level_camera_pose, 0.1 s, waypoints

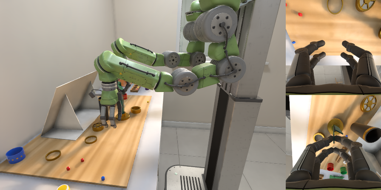R -125 289 863, 0 100 0, -97 0 -23, 0, tips 18 -5 146, 18 9 146, -18 6 145, -18 -6 145. L -138 336 593, 0 100 0, 17 0 98, 43, tips 19 30 146, 18 -30 147, -18 -30 147, -18 30 146. Base. Camera 1260, -1 34 94, 100 2 0
R469572466500600500403500477000t500500500i500500500m500500500r500500500 L466584398500600500517500598043t500500500i500500500m500500500r500500500 B500500500

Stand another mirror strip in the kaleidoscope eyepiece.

R469574466500600500402500478000t500510495i500485493m500488494r500512494 L466584398500600500518500598044t500501500r500501500
